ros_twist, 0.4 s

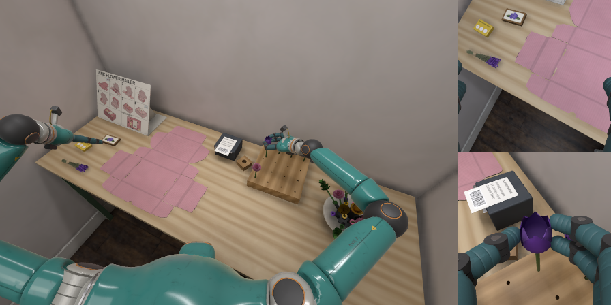R 670 -225 202, 63 57 -53, 68 -73 3, 25, tips 0 -21 145, 12 21 146, -12 22 146. L 457 466 386, 60 23 -77, 8 -97 -23, 126, tips 0 75 145, 12 -74 147, -12 -74 147. Base. Camera 6 -117 898, 64 7 -76, 9 -100 -2

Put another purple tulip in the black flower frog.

right_twist: {linear: {x: -0.179, y: -0.093, z: 0.005}, angular: {x: -0.63, y: 0.20, z: 0.37}}
right_gripper: {position: 0.010}
right_thumb: {thumb_x: 0.000, thumb_y: 0.000, thumb_z: 0.000}
right_index: {index_x: 0.000, index_y: 0.000, index_z: 0.000}
right_middle: {middle_x: 0.000, middle_y: 0.000, middle_z: 0.000}
left_twist: {linear: {x: 0.000, y: 0.000, z: 0.000}, angular: {x: 0.00, y: 0.00, z: 0.00}}
left_gripper: {position: 0.126}
left_thumb: {thumb_x: 0.000, thumb_y: 0.000, thumb_z: 0.000}
left_index: {index_x: 0.000, index_y: 0.000, index_z: 0.000}
left_middle: {middle_x: 0.000, middle_y: 0.000, middle_z: 0.000}
cmd_vel: {linear: {x: 0.000, y: 0.000}, angular: {z: 0.000}}
